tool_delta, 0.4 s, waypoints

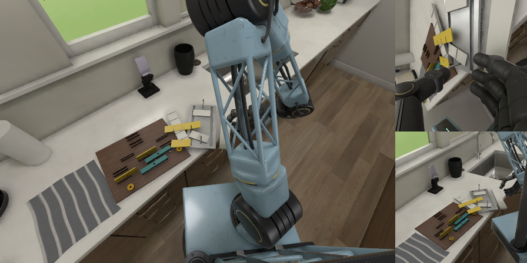R 162 617 451, -73 67 14, 65 75 -13, 36, tips 0 -31 176, 30 28 178, 0 29 178, -30 28 178. Camera 1677, 0 83 56, 100 0 0

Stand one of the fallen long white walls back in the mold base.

R503559468525494494499t500499500i500500500m500500500r500500500
